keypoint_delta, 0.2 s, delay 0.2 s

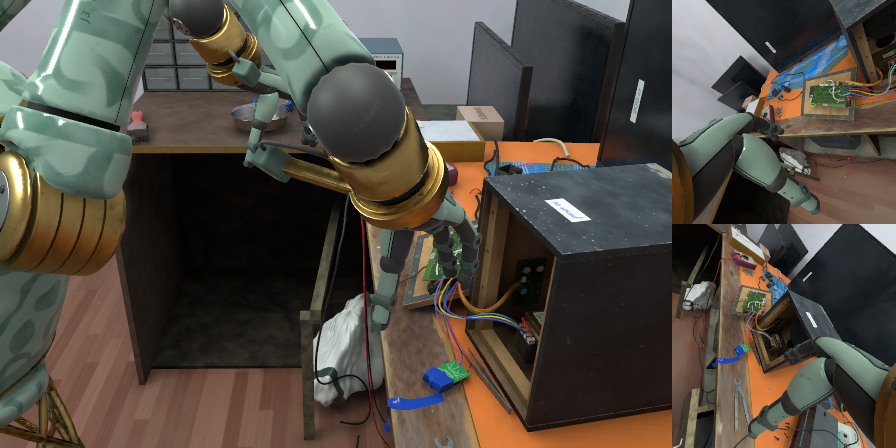R 70 289 431, 0 100 0, 70 0 72, 81, tips 13 -10 103, 18 89 104, 3 90 105. L -66 285 743, 0 100 0, -70 0 -72, 81, tips 13 10 103, 18 -89 104, 3 -89 105. Camera 517, 0 47 89, 100 0 0

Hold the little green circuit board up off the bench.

R506503507514501507486501493t500511501i500487501m500488500 L500503501515502494509498498
